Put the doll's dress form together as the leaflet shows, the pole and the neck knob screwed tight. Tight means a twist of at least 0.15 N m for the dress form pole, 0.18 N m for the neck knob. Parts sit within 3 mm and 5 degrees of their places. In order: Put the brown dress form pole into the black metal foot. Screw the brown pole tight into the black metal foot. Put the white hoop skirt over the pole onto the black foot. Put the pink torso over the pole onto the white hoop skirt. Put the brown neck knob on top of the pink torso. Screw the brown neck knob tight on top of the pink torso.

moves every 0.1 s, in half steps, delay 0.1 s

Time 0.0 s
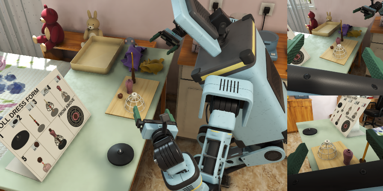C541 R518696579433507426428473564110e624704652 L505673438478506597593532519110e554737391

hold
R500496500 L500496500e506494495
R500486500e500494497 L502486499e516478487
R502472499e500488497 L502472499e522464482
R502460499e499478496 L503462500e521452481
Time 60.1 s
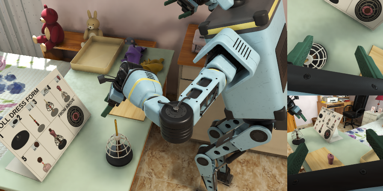C541 R535658607418507443443473578110e653677651 L459701469448585501506502600080e523648398

L512514601497502503500
L518522599498502501500
L524526599
L528528598498502501500
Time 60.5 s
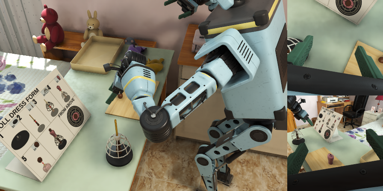C541 R535658607418507443443473578110e653677651 L463704491447585501507504600080e509669414

L528528595497502503500
L530530594
L534532596498502501500
L534532593
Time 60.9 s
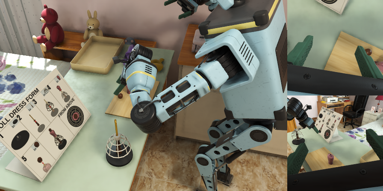C541 R535658607418507443443473578110e653677651 L469711513446584500508506600080e502682436

L536532592498502501500
L537532591497502503500
L537532591
L539534592498502501500
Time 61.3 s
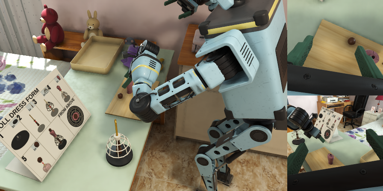C541 R535658607418507443443473578110e653677651 L477718533444583499509508599080e500690457

L537534591
L535534585498502501500
L528532573
L520528556500502500500
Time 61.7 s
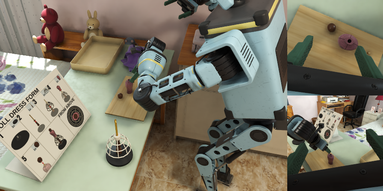C541 R536658607418507443443473578110e653677651 L485725552444583498510509599080e503694477

L508520532500502500500
L503516516
L499508506
hold
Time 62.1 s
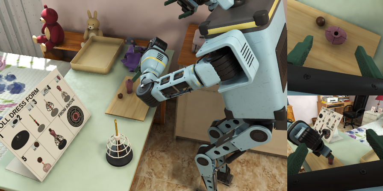C541 R536658607418507443443473578110e653677651 L487730559443582498511510599080e506695485

hold
hold
L497510500
L491524502
L480542501
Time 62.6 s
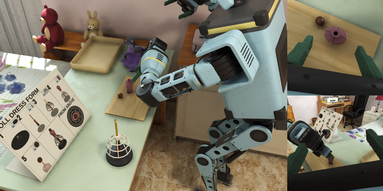C541 R536658607418507443443473578110e653677651 L486730559443582499511509599080e506696484

L472552500498498501500
L468552498
L470544498
L479530499
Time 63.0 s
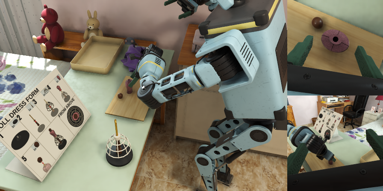C541 R535658607418507443443473578110e653677651 L482739559443582497510510599080e507697484

L489516499
L496506501
hold
hold
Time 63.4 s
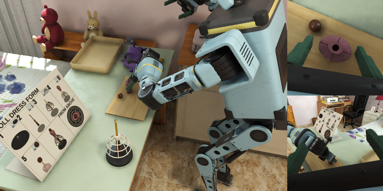C541 R536658607418507443443473578110e653677651 L477745559443582497510510599080e508698483

L500500500500502500491
hold
hold
L500500500500500500491
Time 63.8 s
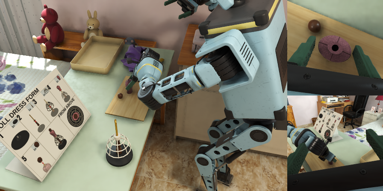C541 R536658607418507443443473578110e653677651 L477745559443582498511510599071e508698483

hold
L500500500500498500491
hold
L500500500500500500491
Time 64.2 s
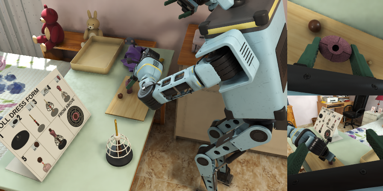C541 R536658607418507443443473578110e653677651 L477745559443582497510510599054e508698483

hold
hold
L500498500
L500492500
L500484500
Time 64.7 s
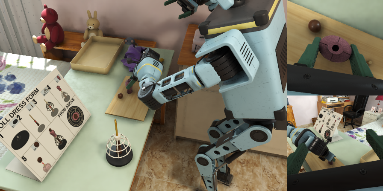C541 R536658607418507443443473578110e653677651 L477745559443582497510510599053e508698483

L500472500
L500466500
L500470500
L500480500
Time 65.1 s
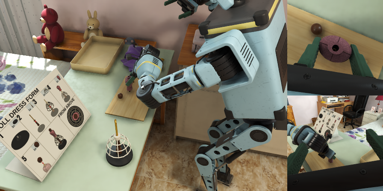C541 R536658607418507443443473578110e653677651 L477739559443582498511510599053e506696483

L500490500
hold
hold
L501492492
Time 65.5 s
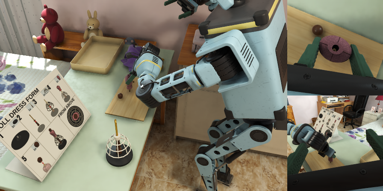C541 R536658607418507443443473578110e653677651 L477737559443582497510510599053e506695484

L499484480500498500500
L498470463502496499500
L498456447502494499500
L499446432500492500500
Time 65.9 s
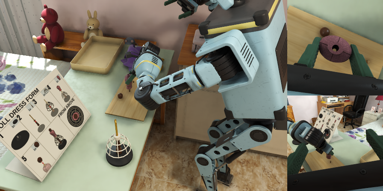C541 R536658607418507443443473578110e653677651 L477732553443582497509509599053e504695479

L497438420498490501500
L495436417500490500500
L496436419499490498500
L496436419499490498500
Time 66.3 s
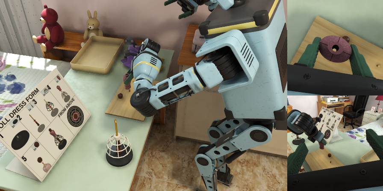C541 R536658607418507443443473578110e653677651 L477718536444582494502509600053e501691466

L493436418500490500500
L493438415500490500500
L494440413499490498500
L494440413499490498500
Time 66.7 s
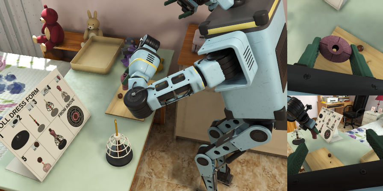C541 R535658607418507443443473578110e653677651 L476705517444582490495509599053e495678451

L494442413499490498500e503420418
L492446411499490498500e512410413
L493450408500490500500e526416412
L493454405500490500500e539440412
